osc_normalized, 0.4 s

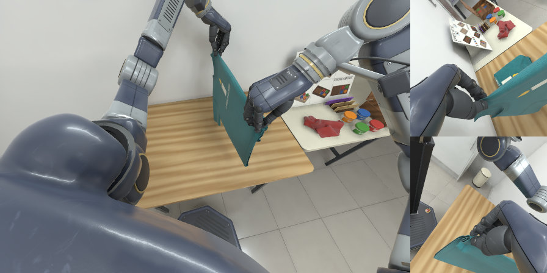R 350 29 1156, -1 0 -100, -67 74 1, 0, tips 14 39 125, 22 50 126, 2 49 125, -13 47 122, -27 48 109. L 633 284 1156, 0 0 -100, -67 74 0, 0, tips 17 -37 125, 22 -52 126, 8 -50 126, -12 -47 122, -28 -49 109. Base. Head 30 56. Camera 97 36 1433, 48 28 -83, 50 -87 0

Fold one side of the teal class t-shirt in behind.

[-0.091, 0.102, -0.044, 0.000, 0.000, 0.000, 1.00, 0.000, 0.000, 0.000, 0.000, 0.000, 0.000, 0.000, 0.000, 0.000, 0.000, 0.000, 0.000, 0.000, 0.000, 0.000, -0.085, 0.101, -0.049, 0.000, 0.000, 0.000, 1.00, 0.000, 0.000, 0.000, 0.000, 0.000, 0.000, 0.000, 0.000, 0.000, 0.000, 0.000, 0.000, 0.000, 0.000, 0.000, 0.000, 0.000, 0.000, 0.000, 0.000]
